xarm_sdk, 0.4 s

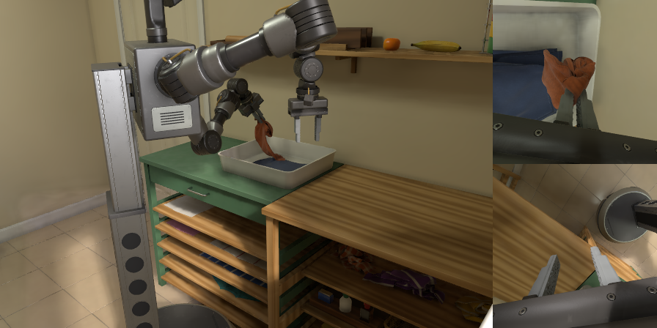R 433 -290 332, 0 0 -100, -98 22 0, 48. L 550 406 222, 57 11 -82, 80 16 58, 7. Base. Camera -150 -1420 704, 30 89 -34, 94 -33 -4
right.set_servo_cartesian([432.5, -289.7, 332.3, -179.8, 0.0, -102.4])
right.set_gripper_position(374)
left.set_servo_cartesian([550.0, 405.8, 221.9, 144.6, 0.2, 101.4])
left.set_gripper_position(54)
base.move(0.0, 0.0, 0.0)

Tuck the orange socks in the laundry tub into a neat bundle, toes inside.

right.set_servo_cartesian([432.5, -289.8, 332.4, -179.8, 0.0, -102.4])
left.set_servo_cartesian([539.9, 400.4, 204.8, 147.3, 0.3, 101.5])
left.set_gripper_position(60)
